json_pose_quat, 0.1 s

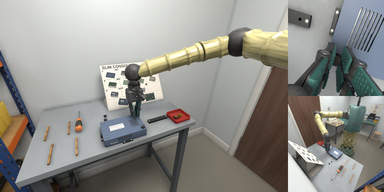R 760 -341 60, 0 -1 -100, 43 90 -1, 13. Base. Camera 329 110 472, 57 -70 -44, -77 -63 1
{"arm": {"position": [0.760, -0.341, 0.060], "rotation": [0.001, 0.219, 0.976, -0.005], "gripper": 0.013}, "base": [0.000, 0.000, 0.000]}

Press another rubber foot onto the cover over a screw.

{"arm": {"position": [0.759, -0.341, 0.060], "rotation": [-0.003, 0.218, 0.976, -0.004], "gripper": 0.000}}
